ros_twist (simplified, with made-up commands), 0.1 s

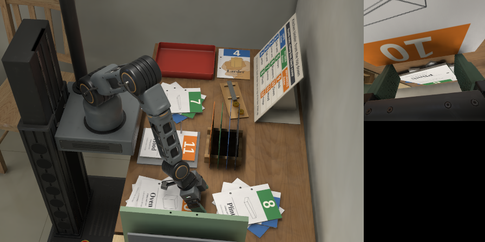R 440 -257 37, 47 0 -88, 1 100 0, 94. Base. Camera 458 -1237 1464, -6 69 -73, 100 9 0

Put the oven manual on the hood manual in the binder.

twist: {linear: {x: -0.185, y: 0.007, z: 0.003}, angular: {x: 0.00, y: 0.00, z: 0.00}}
gripper: {position: 0.094}
cmd_vel: {linear: {x: 0.000, y: 0.000}, angular: {z: 0.00}}
